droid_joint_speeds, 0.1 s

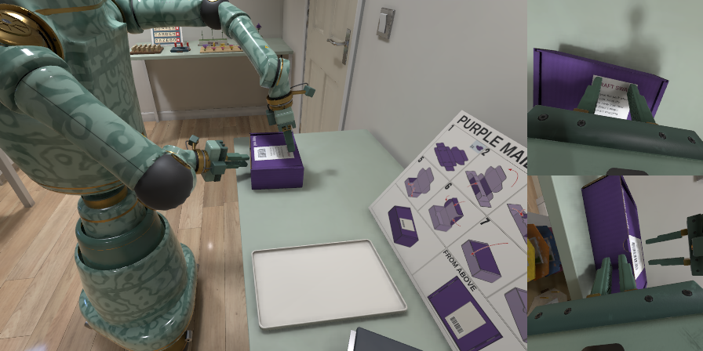R joints 63 26 -118 113 -10 -91 50, 437 -17 48, 88 38 -28, 29 4 96, 12. L joints 102 -1 -120 67 112 -70 88, 574 -15 97, 23 0 -97, -2 -100 0, 41. Torso joints 310. Base. Camera 432 -745 505, 7 81 -58, 100 -9 -1

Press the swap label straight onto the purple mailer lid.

[-0.03, 0.26, -0.08, 0.33, -0.09, -0.12, 0.01, 0.53, 0.47, 0.31, -0.01, 0.62, 0.21, -0.08, 0.16, 0.46, -0.002, 0.000, 0.000, 0.00]
